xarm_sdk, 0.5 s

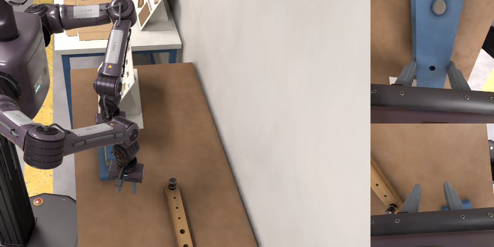R 467 -215 151, 0 0 -100, -100 0 0, 40. L 362 41 128, -3 10 -99, -96 -29 0, 54. Base. Camera 639 -1131 1401, 0 71 -70, 99 8 8
right.set_servo_cartesian([467.1, -215.3, 151.2, 180.0, -0.1, -90.0])
right.set_gripper_position(312)
left.set_servo_cartesian([362.2, 41.2, 127.8, 179.9, 6.0, -73.4])
left.set_gripper_position(417)
base.move(0.0, 0.0, 0.0)

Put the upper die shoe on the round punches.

right.set_servo_cartesian([467.2, -215.2, 151.9, 180.0, -0.1, -90.0])
right.set_gripper_position(359)
left.set_servo_cartesian([361.8, 40.5, 129.3, 179.9, 5.9, -73.4])
left.set_gripper_position(533)
